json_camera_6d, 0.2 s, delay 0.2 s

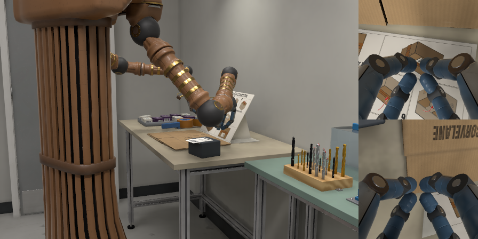R 211 33 1984, -12 89 45, 41 -37 84, 14, tips 0 -17 179, 16 0 178, 0 17 179, -16 0 179. L 144 -38 2375, 36 93 -4, -82 34 46, 14, tips 0 17 179, 17 0 179, 0 -17 179, -17 0 179. Base. Camera 467, 0 -99 -16
{"right": {"position": [0.211, 0.033, 1.984], "rotation": [-0.905, -0.281, 0.320, 0.409, -0.367, 0.835], "gripper": 0.014, "thumb": [0.000, -0.017, 0.179], "index": [0.016, 0.000, 0.178], "middle": [0.000, 0.017, 0.179], "ring": [-0.016, 0.000, 0.179]}, "left": {"position": [0.144, -0.038, 2.375], "rotation": [-0.442, 0.127, -0.888, -0.823, 0.337, 0.458], "gripper": 0.014, "thumb": [0.000, 0.017, 0.179], "index": [0.017, 0.000, 0.179], "middle": [0.000, -0.017, 0.179], "ring": [-0.017, 0.000, 0.179]}, "base": [0.000, 0.000, 0.000]}

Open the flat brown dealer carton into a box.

{"right": {"position": [0.241, 0.078, 2.004], "rotation": [-0.905, -0.281, 0.319, 0.409, -0.367, 0.836], "gripper": 0.014, "thumb": [0.000, -0.017, 0.179], "index": [0.017, 0.000, 0.179], "middle": [0.000, 0.017, 0.179], "ring": [-0.017, 0.000, 0.179]}, "left": {"position": [0.140, -0.025, 2.385], "rotation": [-0.421, 0.128, -0.898, -0.833, 0.338, 0.439], "gripper": 0.014, "thumb": [0.000, 0.017, 0.179], "index": [0.016, 0.000, 0.178], "middle": [0.000, -0.017, 0.178], "ring": [-0.016, 0.000, 0.178]}, "base": [0.000, 0.000, 0.000]}
